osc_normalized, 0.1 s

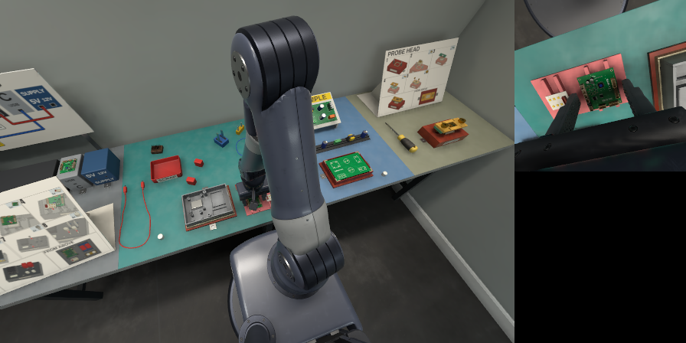R 323 46 31, 0 0 -100, -1 100 0, 64. Base. Head -17 57. Camera 8 133 732, 52 -16 -84, -30 -95 0

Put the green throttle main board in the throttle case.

[0.004, 0.001, -0.011, 0.000, 0.000, 0.000, -0.17, 0.000, 0.000, 0.000, 0.000, 0.000]
